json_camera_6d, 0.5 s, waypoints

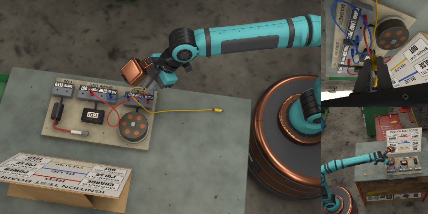R -44 -65 1383, -51 56 66, 45 82 -35, 10. Base. Camera 1436, 1 -39 -92
{"arm": {"position": [-0.044, -0.065, 1.383], "rotation": [0.738, -0.118, 0.665, 0.447, 0.823, -0.350], "gripper": 0.010}, "base": [0.000, 0.000, 0.000]}

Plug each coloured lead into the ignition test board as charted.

{"arm": {"position": [-0.194, -0.096, 1.393], "rotation": [0.458, -0.065, 0.887, 0.661, 0.692, -0.290], "gripper": 0.000}, "base": [0.000, 0.000, 0.000]}
